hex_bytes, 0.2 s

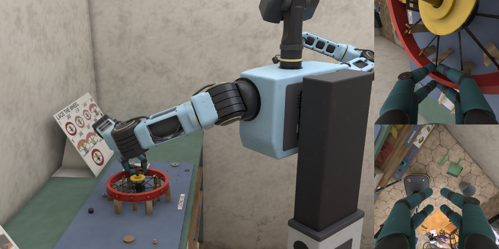R 402 350 1558, 0 100 0, 80 0 59, 13, tips 19 -14 131, 19 15 131, -19 15 131, -19 -14 131. L -184 597 1359, 50 84 22, -84 53 -10, 0, tips 19 7 131, 19 -9 132, -19 -6 130, -19 6 130. Base. Camera 683, -1 30 95, 100 2 0

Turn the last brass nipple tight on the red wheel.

800800800800800800E2D800800800800800800800800800800800800800800800800800800F048008338068007CC8078007CD803800833803800800800
